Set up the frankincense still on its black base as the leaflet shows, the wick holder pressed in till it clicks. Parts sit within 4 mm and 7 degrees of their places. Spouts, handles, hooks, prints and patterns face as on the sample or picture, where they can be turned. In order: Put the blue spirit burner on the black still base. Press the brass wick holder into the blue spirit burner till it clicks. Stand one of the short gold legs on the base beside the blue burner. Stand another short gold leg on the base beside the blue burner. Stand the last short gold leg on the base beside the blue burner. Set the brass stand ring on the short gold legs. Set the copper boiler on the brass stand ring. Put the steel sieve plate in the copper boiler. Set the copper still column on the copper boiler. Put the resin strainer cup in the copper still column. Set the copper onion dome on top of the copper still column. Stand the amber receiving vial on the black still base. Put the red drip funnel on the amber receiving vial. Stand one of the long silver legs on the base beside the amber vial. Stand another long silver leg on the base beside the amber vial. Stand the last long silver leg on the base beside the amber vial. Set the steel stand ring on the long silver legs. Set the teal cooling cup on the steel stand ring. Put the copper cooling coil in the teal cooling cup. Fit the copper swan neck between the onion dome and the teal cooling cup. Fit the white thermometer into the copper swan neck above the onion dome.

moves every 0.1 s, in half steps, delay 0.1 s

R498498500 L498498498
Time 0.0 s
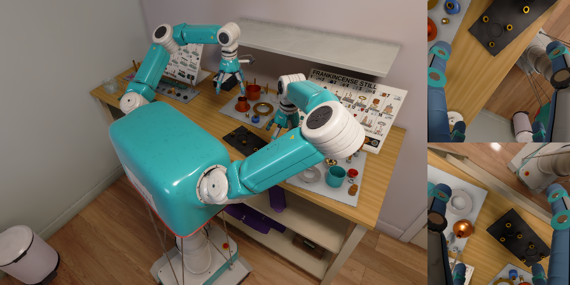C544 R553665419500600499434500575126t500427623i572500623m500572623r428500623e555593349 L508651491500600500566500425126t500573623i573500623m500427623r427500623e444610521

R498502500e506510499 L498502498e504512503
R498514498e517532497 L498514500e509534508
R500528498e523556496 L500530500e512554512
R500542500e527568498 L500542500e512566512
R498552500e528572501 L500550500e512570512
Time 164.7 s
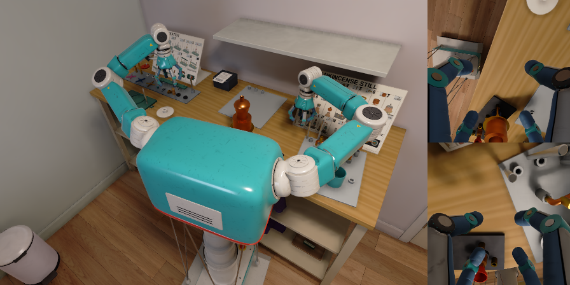C544 R590695480500600499489499401052t500467623i533500623m500533623r467500623e616647414 L439656516499600500448500586079t500547623i547500623m500454623r453500623e382635487

R549498522
R532496515
R515496507500498498500
hold
R498498498
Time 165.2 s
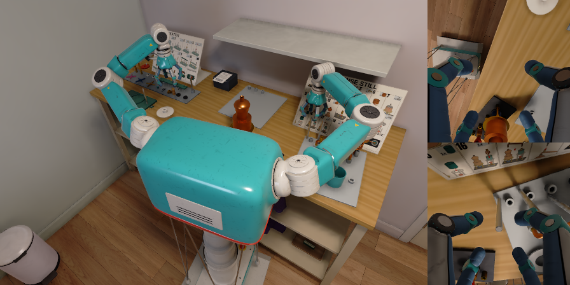C544 R602695485500600499496499400052t500467623i533500623m500533623r467500623e615647415 L439656516499600500448500586079t500547623i547500623m500454623r453500623e382635487

hold
R498500500t500504500i495500500m500496500r504500500
R498508498t500511500i488500500m500488500r512500500
R496518497t500511500i488500500
R498526498t500504500i497500499m500496500r504500500
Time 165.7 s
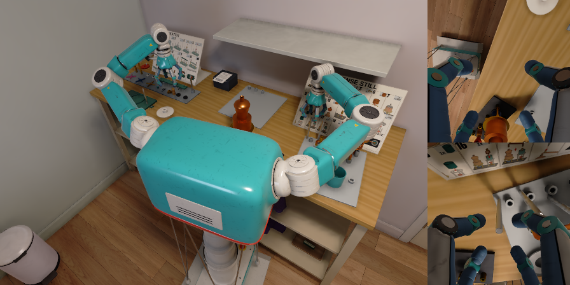C544 R602696485501600499496499400041t500474623i527500624m500527623r473500623e615648415 L439656516499600500448500586079t500547623i547500623m500454623r453500623e382635487

R498530500t500504498i492500497m500493497r507500497
R498524498t500503500i497500500m500496500r504500500
R498514498t500503499i496500499m500496499r504500499
Rt500504499i493500498m500493498r507500498
Rt500501501i500500501m500499501r501500501
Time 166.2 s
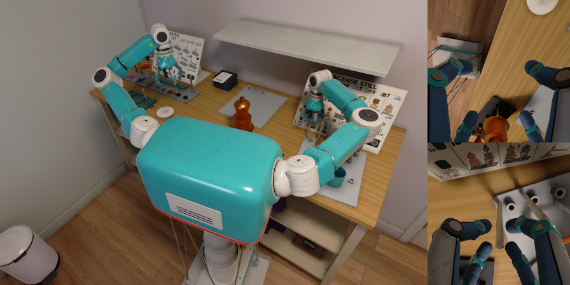C544 R602703485501600499496499400027t500480622i520500622m500520622r480500622e616651415 L439656516499600500448500586079t500547623i547500623m500454623r453500623e382635487

Rt500501500i498500500m500498500r502500500
Rt500499502i503500502m500502502r498500502
Rt500502501i498500501m500498501r502500501
Rt500504501i497500501m500497501r503500501
Rt500505500i495500500m500495500r505500500
Rt500506500i494500500m500494500r506500500
Rt500506500i494500500m500494500r506500500
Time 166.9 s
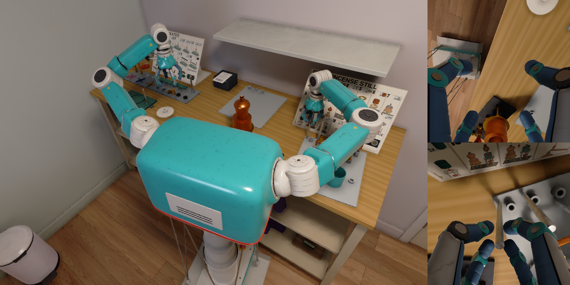C544 R602703485501600499496499400019t500484623i516500623m500516623r484500623e616651415 L439656516499600500448500586079t500547623i547500623m500454623r453500623e382635487

Rt500505500i495500500m500494500r506500500
Rt500506500i494500500m500494500r506500500
Rt500506500i494500500m500494500r506500500
Rt500502499i496500498m500496498r504500498
Rt500505496i491500494m500491494r509500494
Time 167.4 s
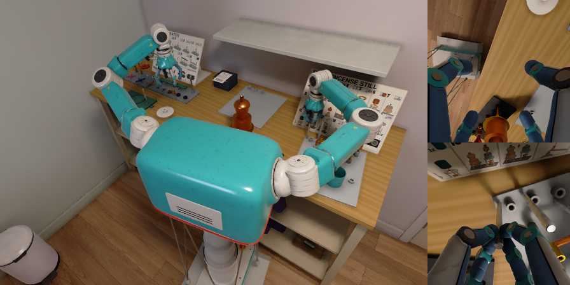C544 R602703485501600499496499400006t500491624i510500625m500510625r490500625e616651415 L439656516499600500448500586079t500547623i547500623m500454623r453500623e382635487

Rt500509494i487500491m500486491r514500491
Rt500510494i486500491m500485491r514500491
Rm500486492
R498484498
R494468497
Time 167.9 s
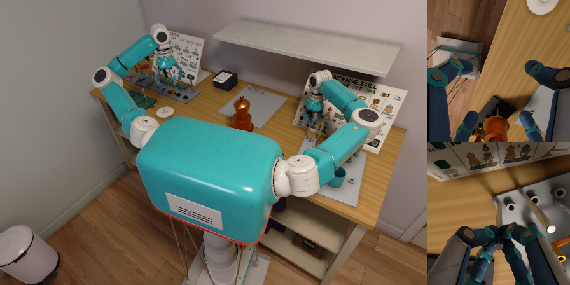C544 R602703485501600499496499400005t500491623i509500623m500509623r491500623e616651415 L439656516499600500448500586079t500547623i547500623m500454623r453500623e382635487

R478450496i487500493
R459442493
R433446487
R412458483
R400474481
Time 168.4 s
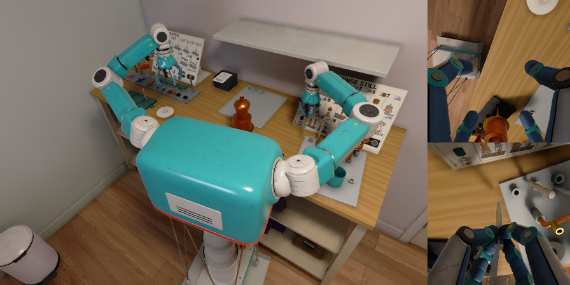C544 R593692484501600500496500400005t500491623i509500623m500509623r491500623e614646416 L439656516499600500448500586079t500547623i547500623m500454623r453500623e382635487

R398488481
R396498481
R398504481
R398506479
R399506475
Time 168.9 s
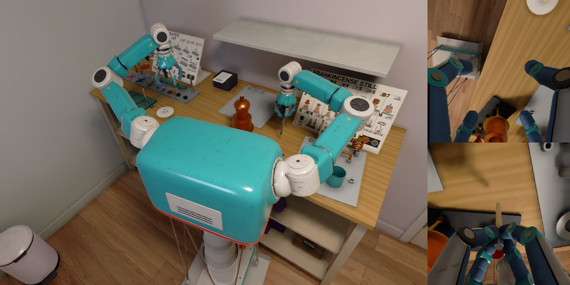C544 R566689480501600500496500400005t500491623i509500623m500509623r491500623e608644423 L439656516499600500448500586079t500547623i547500623m500454623r453500623e382635487

R404508468
R412512459
R430514456
R450512457
R469508464
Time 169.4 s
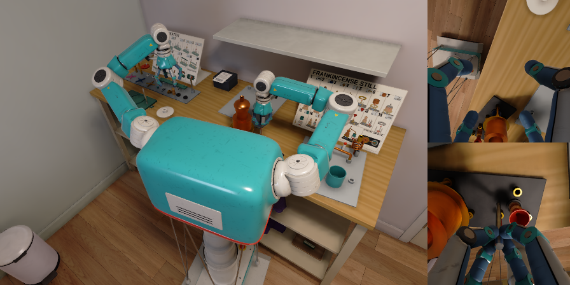C544 R541693471501600500496500400005t500491623i509500623m500509623r491500623e599646431 L439656516499600500448500586079t500547623i547500623m500454623r453500623e382635487

R482504475
R492502487
hold
hold
hold
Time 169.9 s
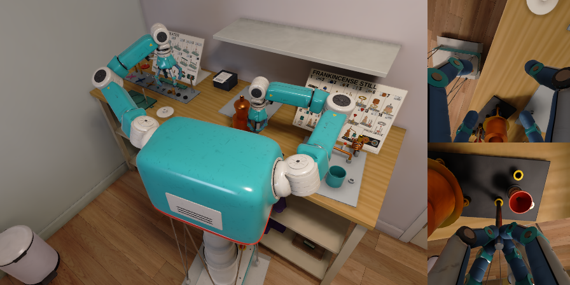C544 R536695466501600500496500400004t500491623i509500623m500509623r491500623e598646431 L439656516499600500448500586079t500547623i547500623m500454623r453500623e382635487

hold
R498500500
R498504500498502500500
R498508498
R498508498
R498508498i487500492r512500493
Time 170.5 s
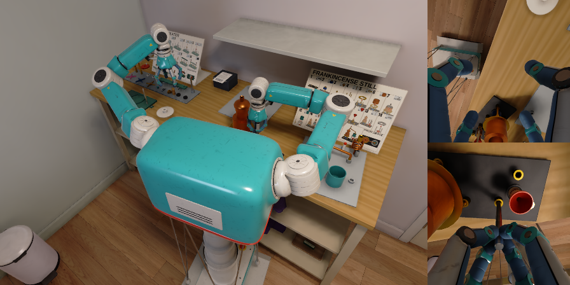C544 R536696466501600499495499400004t500491623i509500623m500509623r491500623e598647432 L439656516499600500448500586079t500547623i547500623m500454623r453500623e382635487

R500508498
R500508500
R500508500
R498508498
R498508498
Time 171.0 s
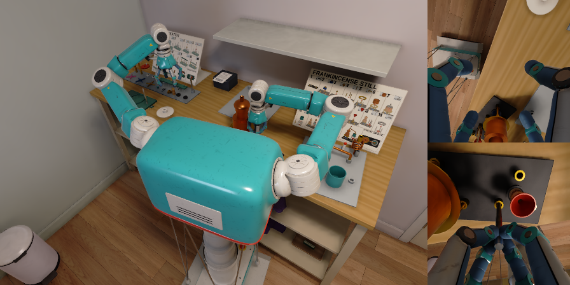C544 R536699466501600499495499400004t500491623i509500623m500509623r491500623e598649432 L439656516499600500448500586079t500547623i547500623m500454623r453500623e382635487

R500508498
R500506498
R500502498
hold
hold
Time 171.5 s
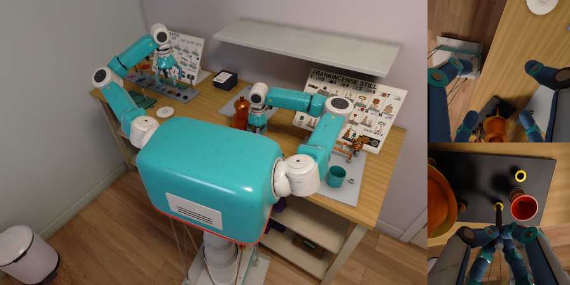C544 R536702466501600499495499400004t500491623i509500623m500509623r491500623e598650432 L439656516499600500448500586079t500547623i547500623m500454623r453500623e382635487

Rt500506497i492500496m500491495r508500496
R498496500t500501499i498500499m500498499r502500499
Rt500499500i501500500m500501500r499500500
Rt500498500i502500500m500502500r498500500
Rt500497500i503500500m500503500r497500500
R500496498t500495500i505500500m500506500r494500500
R500484498t500492500i508500500m500509500r491500500
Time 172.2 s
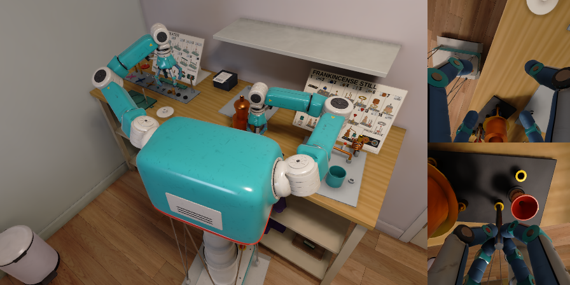C544 R536701466501600499495499400010t500488623i512500623m500512624r489500623e598650432 L439656516499600500448500586079t500547623i547500623m500454623r453500623e382635487

R500470498m500507500r493500500
R504452499502500498500
R514440500505500497500
R539440507505500497500
R567448511505500497500
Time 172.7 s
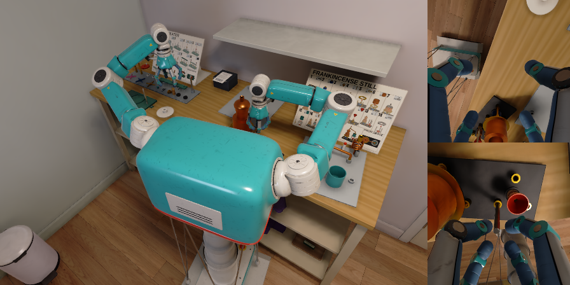C544 R539691467503600502495502400025t500481623i519500623m500519624r481500623e599645431 L439656516499600500448500586079t500547623i547500623m500454623r453500623e382635487

R587464515505500497500
R599482516507500495500
R603498517507500495500
R604508519507500495500
R602514519505500495500
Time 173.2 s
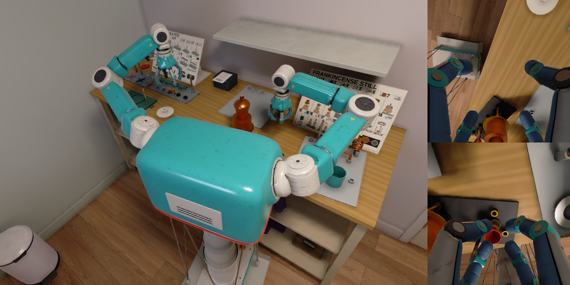C544 R564685471506600507495507400025t500481623i519500623m500519624r481500623e611641419 L439656516499600500448500586079t500547623i547500623m500454623r453500623e382635487

R600516519507500495500
R600518519507500495500
R603518517507500495500
R601516517507500495500
R598516518507500495500
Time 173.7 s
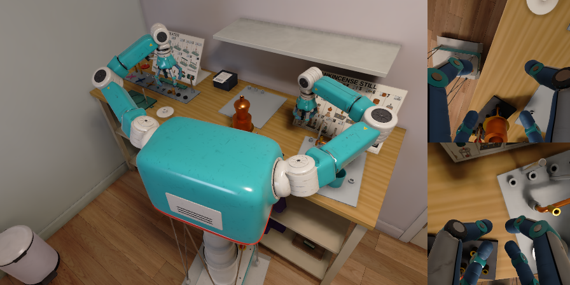C544 R593691476510599512496512401025t500481623i519500623m500519624r481500623e620645408 L439656516499600500448500586079t500547623i547500623m500454623r453500623e382635487

R588514517505500495500
R575510515505500497500
R553506509
R534504506
R514500502
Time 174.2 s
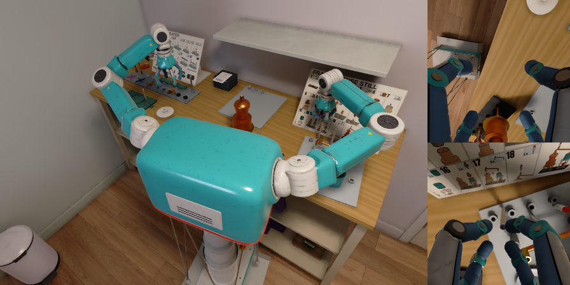C544 R613694480512598515496516401025t500481623i519500623m500519624r481500623e623647402 L439656516499600500448500586079t500547623i547500623m500454623r453500623e382635487

hold
R498496500
hold
R498498498
R499504496
R499512496
R498520498496500501500
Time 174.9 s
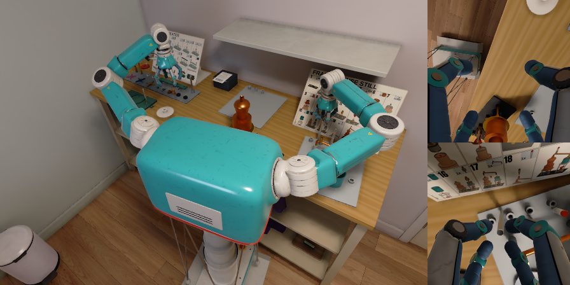C544 R614695480513598515496516401025t500481623i519500623m500519624r481500623e623648402 L439656516499600500448500586079t500547623i547500623m500454623r453500623e382635487

R500524500491500505500
R500522500486500510500
R500518500482500513500
R500512500482500513500
R500506500486500510500
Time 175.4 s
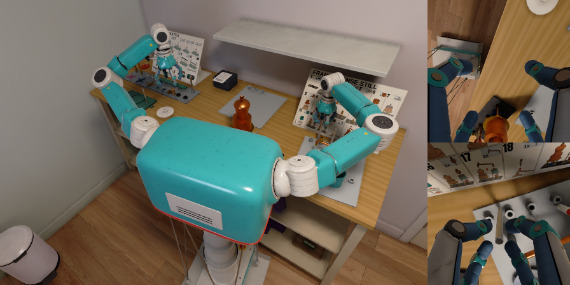C544 R614702480506600505496505400025t500481623i519500623m500519624r481500623e622651406 L439656516499600500448500586079t500547623i547500623m500454623r453500623e382635487

hold
hold
hold
R500498498t500506500i495500500m500494500r506500500
hold
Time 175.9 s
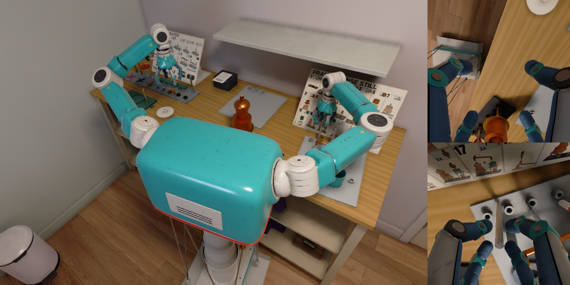C544 R614703480501600499495499400025t500481623i519500623m500519624r481500623e620652409 L439656516499600500448500586079t500547623i547500623m500454623r453500623e382635487

Rt500506500i495500500m500494500
Rt500506500i494500500m500493500r506500500
Rt500506500i494500500m500494500r506500500
Rt500506500i494500500m500493500r506500500
Rt500506499i494500499m500493499r507500499
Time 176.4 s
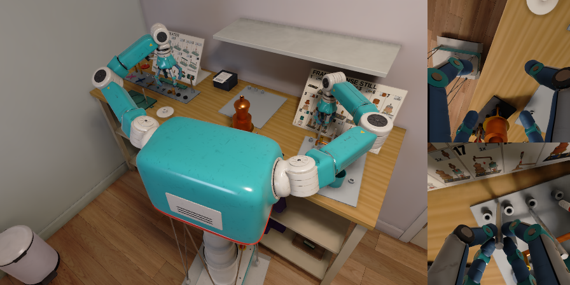C544 R614703480501600499495499400009t500490624i513500624m500512624r488500624e620652409 L439656516499600500448500586079t500547623i547500623m500454623r453500623e382635487

Rt500502499i497500499m500496498r504500499
Rt500505497i493500496m500491495r507500496
Rt500508495i488500493m500486492r512500493
Rt500511493i485500491m500483490r514500491
Ri486500492
R498488498t500510494
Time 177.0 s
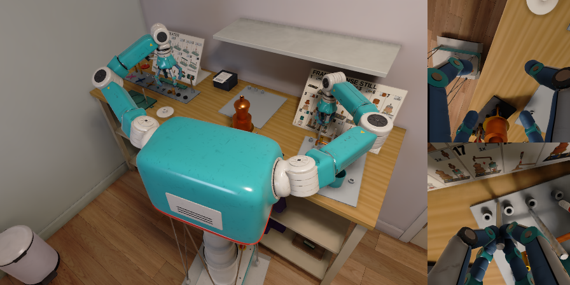C544 R614703480501600499495499400004t500492623i510500623m500510624r492500623e620652409 L439656516499600500448500586079t500547623i547500623m500454623r453500623e382635487

R498476498t500509495
R487460492
R469446481
R446444471
R423456461e507474483
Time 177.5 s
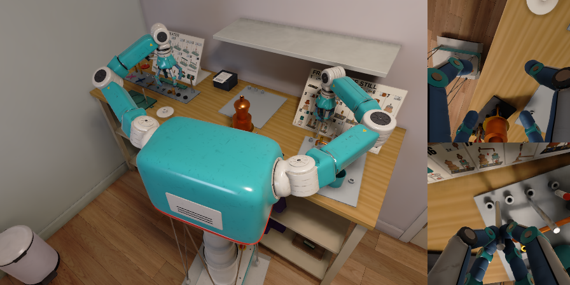C544 R609694477501600499495499400004t500492623i510500623m500510624r492500623e620648407 L439656516499600500448500586079t500547623i547500623m500454623r453500623e382635487

R410472457e504476488
R406486454e501486496
R402494453e497496504
R404498456
R404502456
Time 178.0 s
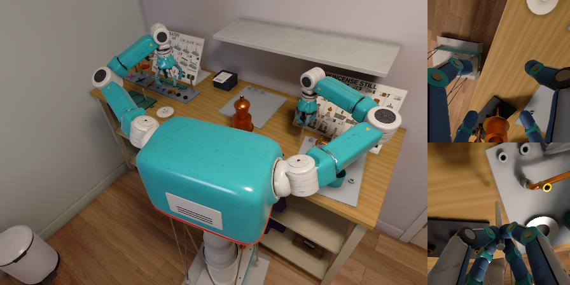C544 R585689466502600500495500400004t500492623i510500623m500510624r492500623e621643405 L439656516499600500448500586079t500547623i547500623m500454623r453500623e382635487

R404504454
R406506454
R406510458
R412512467
R425510475
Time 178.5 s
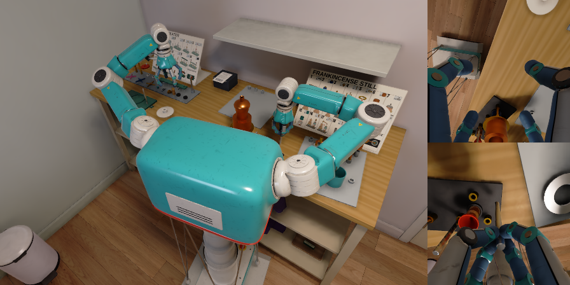C544 R558692455502600500496500400004t500492623i510500623m500510624r492500623e617644413 L439656516499600500448500586079t500547623i547500623m500454623r453500623e382635487

R444508485
R463506490
R479502494
hold
hold
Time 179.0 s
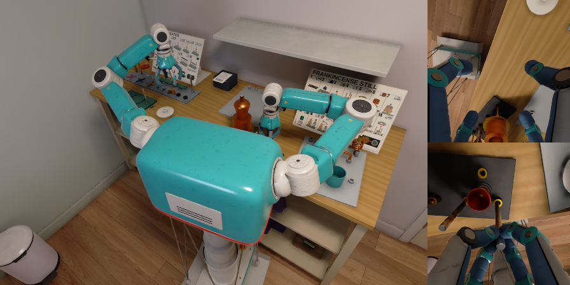C544 R547694452502600500495500400004t500492623i510500623m500510624r492500623e610645421 L439656516499600500448500586079t500547623i547500623m500454623r453500623e382635487

hold
R500498500498500500500m501483490r512500493
R498502502494500497500
R496504501492500497500
R498506502m501483490
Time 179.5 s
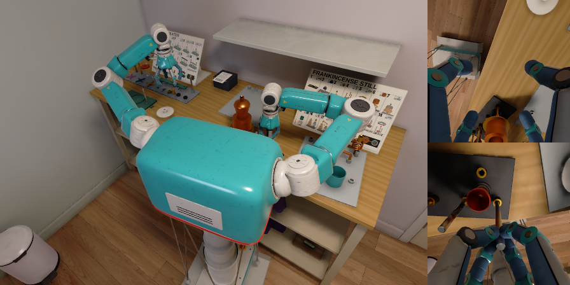C544 R547695453503600497495497400004t500492623i510500623m500510624r492500623e609645422 L439656516499600500448500586079t500547623i547500623m500454623r453500623e382635487

R500508500m501483490
R500508498m501483490
R498508498m501483489
R498508498m501483489
R498508498m502483490
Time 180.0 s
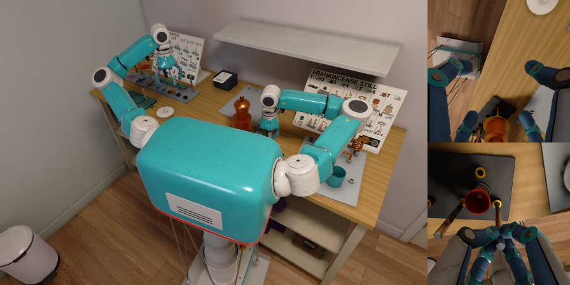C544 R547698453503600496495496400004t500492623i510500623m500509624r492500623e609647422 L439656516499600500448500586079t500547623i547500623m500454623r453500623e382635487

R500508498m502483490
R500510498m502483490
R498510498m502483490
R498508498i486501491m502483490
R498504500m502483490
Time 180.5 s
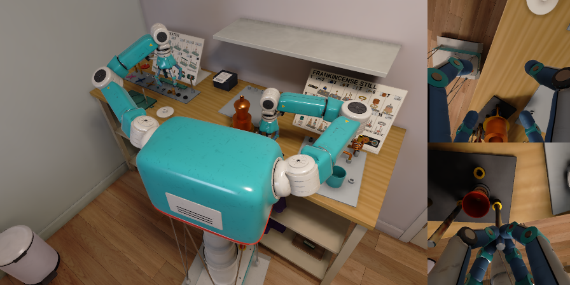C544 R547701453503600496495496400004t500492623i510500623m500510624r492500623e609649423 L439656516499600500448500586079t500547623i547500623m500454623r453500623e382635487

Rm502483490
Rm502483490
R500498498i486501492m502483490
Rt501508496i487501493m502485491r511501494
Rt500504498i494500497m501493496r505500497
Rt500499500i501500500m500501500r499500500
Rt500498500i502500500m500502500r498500500
Rt500497500i503500500m500503500r497500500
Rt500496500i504500500m500503500r496500500
R500496498t500491500i509500500m500509500r491500500
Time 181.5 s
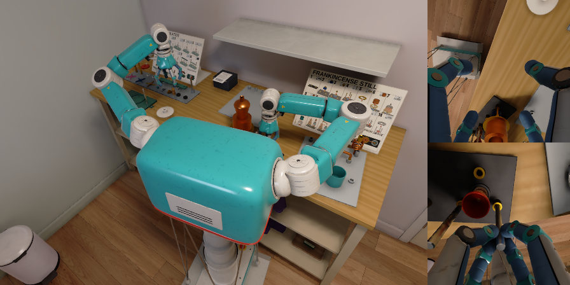C544 R547702453503600496495496400009t500490623i512500623m500512624r490500623e609649423 L439656516499600500448500586079t500547623i547500623m500454623r453500623e382635487

R500486498i507500500m500507499
R500474500
R502458500i502500500
R510444500r498500500
R532440503
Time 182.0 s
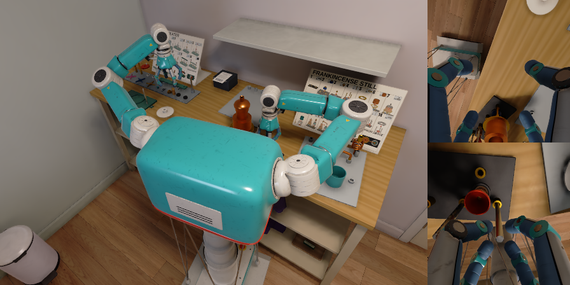C544 R547697453503600496495496400025t500481623i519500623m500519623r482500623e609646422 L439656516499600500448500586079t500547623i547500623m500454623r453500623e382635487

R556444507502500500500
R579458511
R595476516
R601490517502500500500
R603498517
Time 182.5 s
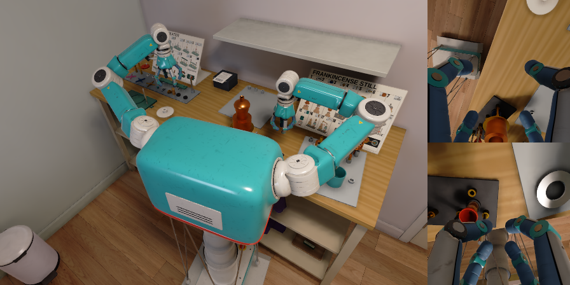C544 R564685456503600497495497400025t500481623i520500623m500520623r481500623e617641412 L439656516499600500448500586079t500547623i547500623m500454623r453500623e382635487

R603502515
R603506515502500500500
R603512517
R603514517
R601518515
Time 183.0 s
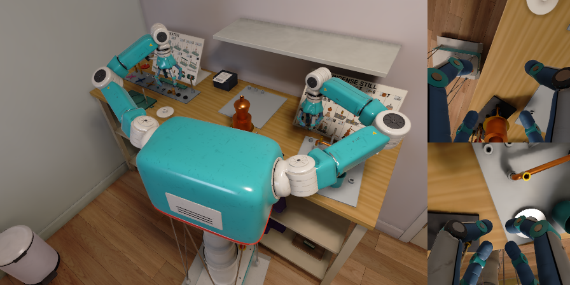C544 R592686460502600498495498400025t500481623i520500623m500520623r481500623e625643398 L439656516499600500448500586079t500547623i547500623m500454623r453500623e382635487

R601520515502500500500
R591522515
R577522513
R555516509
R536510506502500498500
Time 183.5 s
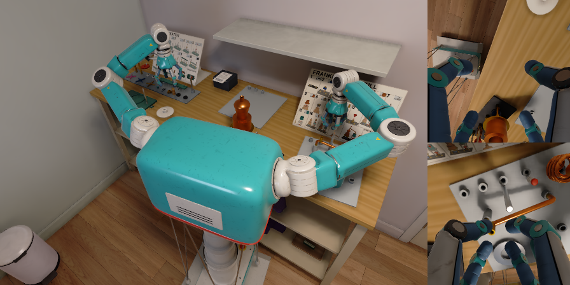C544 R618693464501600498495498400025t500481623i520500623m500520623r481500623e627647394 L439656516499600500448500586079t500547623i547500623m500454623r453500623e382635487

R518504503
hold
hold
hold
hold
R498508498
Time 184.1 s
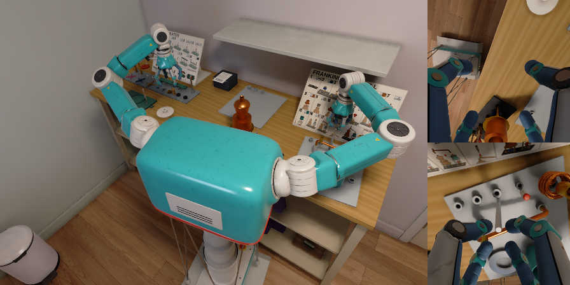C544 R623695465501600499495499400025t500481623i520500623m500520623r481500623e627647394 L439656516499600500448500586079t500547623i547500623m500454623r453500623e382635487

R496520497500498502500
R496528497
R498530498
R498524498
R498516500
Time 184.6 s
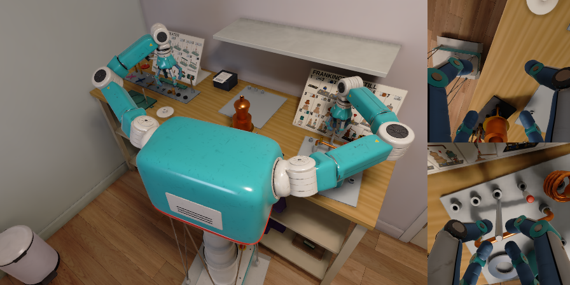C544 R623701464500600499496499400025t500481623i520500623m500520623r481500623e627650393 L439656516499600500448500586079t500547623i547500623m500454623r453500623e382635487

hold
R500500498
hold
hold
Rt500505500i496500500m500496500r504500500
